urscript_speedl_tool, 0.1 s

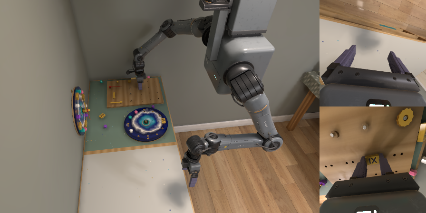R -124 1205 1410, 0 100 0, -14 0 99, 37. L 170 1062 570, -6 98 -19, 22 -18 -96, 94. Base. Camera 1233, 2 71 70, 100 -3 0

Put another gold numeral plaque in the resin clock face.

speedl(in_tool([0.000, 0.002, -0.069, 0.00, 0.00, 0.00]), a=5) # right
rq_move(183) # right
speedl(in_tool([0.000, 0.000, 0.000, 0.00, 0.00, 0.00]), a=5) # left
rq_move(0) # left
set_base([0.000, 0.000, 0.00])
